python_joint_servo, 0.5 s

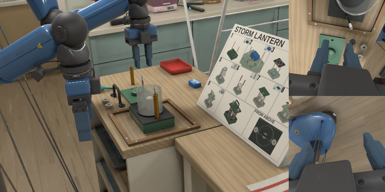R joints 27 -13 128 0 -114 -27, 312 -334 160, 1 -1 -100, 0 -100 1, 94. L joints -24 15 97 0 -113 -52, 483 42 170, 0 1 -100, -97 -25 0, 30. Torso joints 841. Base. Camera 404 -1068 539, 6 91 -40, 99 -10 -8
right.servo_j([0.472, -0.229, 2.233, 0.000, -1.993, -0.474])
right.gripper.move(0.094)
left.servo_j([-0.410, 0.268, 1.696, -0.007, -1.969, -0.908])
left.gripper.move(0.030)
torso.move(0.841)
base.move(0.000, 0.000, 0.000)

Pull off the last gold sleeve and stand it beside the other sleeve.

right.servo_j([0.472, -0.229, 2.233, 0.001, -1.993, -0.475])
left.servo_j([-0.606, 0.464, 1.403, -0.001, -1.869, -0.709])
